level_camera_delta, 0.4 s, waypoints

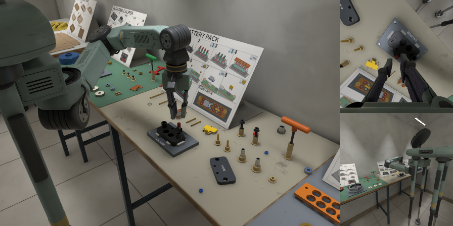R 4 472 783, 0 100 0, -97 0 25, 20. Base. Camera 572, -3 52 86, 100 5 0

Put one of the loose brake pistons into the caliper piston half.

R500493500500500500500 B500500500
